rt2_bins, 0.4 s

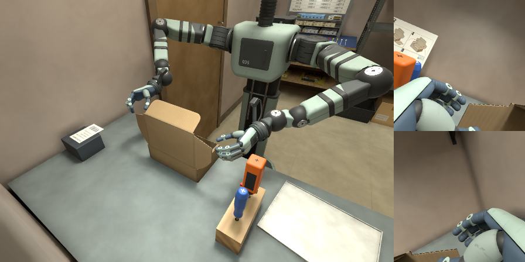R 620 -253 1016, 73 59 -34, 65 -75 9, 36, tips 13 15 105, 18 63 105, 3 64 105, -10 64 102. L 624 93 994, 43 -86 -28, -90 -44 -4, 36, tips 12 -15 104, 17 -63 105, 3 -64 105, -11 -64 102. Base. Camera 1032 289 1391, -66 -45 -61, -55 83 -2

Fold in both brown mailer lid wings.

0 121 107 102 158 114 160 142 128 128 128 128 128 128 128 128 128 128 128 128 120 140 118 107 123 161 141 128 128 128 128 128 128 128 128 128 128 128 128 128 128 128
